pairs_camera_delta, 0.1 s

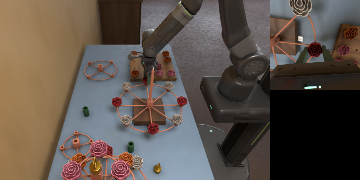R 63 -54 994, -2 73 68, -25 -66 71, 42. Base. Camera 727, 2 -73 -68

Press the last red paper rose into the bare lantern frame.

position x=+1 y=+11 z=+10 rotation rx=+0.0 ry=+0.0 rz=+0.1 grip=-9 | base forward=+0 left=+0 turn_left=+0.0
